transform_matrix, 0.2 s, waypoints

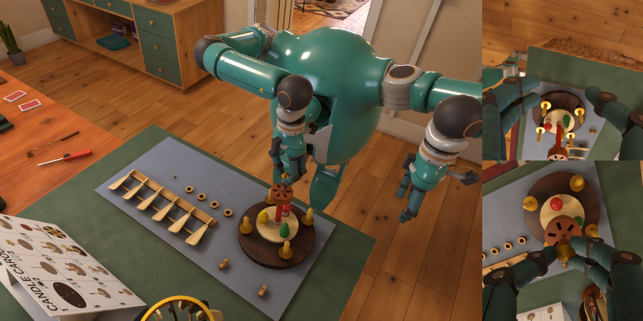R 436 94 273, 0 1 -100, 33 94 1, 11, tips 0 -14 145, 12 15 146, -12 13 146. L 392 365 306, 0 0 -100, 99 17 0, 50, tips 0 34 145, 12 -33 147, -12 -33 147. Base. Camera 946 321 850, -59 -41 -69, -58 81 0
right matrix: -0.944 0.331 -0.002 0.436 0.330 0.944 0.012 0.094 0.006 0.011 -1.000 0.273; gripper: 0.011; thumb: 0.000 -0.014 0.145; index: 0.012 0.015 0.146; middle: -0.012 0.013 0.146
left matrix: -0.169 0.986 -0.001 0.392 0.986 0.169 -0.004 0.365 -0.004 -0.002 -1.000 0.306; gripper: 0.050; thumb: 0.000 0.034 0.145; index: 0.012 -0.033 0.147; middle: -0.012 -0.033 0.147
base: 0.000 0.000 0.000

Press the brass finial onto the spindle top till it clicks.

right matrix: -0.944 0.331 0.003 0.437 0.331 0.943 0.043 0.093 0.012 0.041 -0.999 0.263; gripper: 0.000; thumb: 0.000 0.011 0.131; index: 0.012 -0.005 0.138; middle: -0.012 -0.005 0.137
left matrix: -0.169 0.986 -0.002 0.392 0.986 0.169 -0.004 0.365 -0.004 -0.002 -1.000 0.306
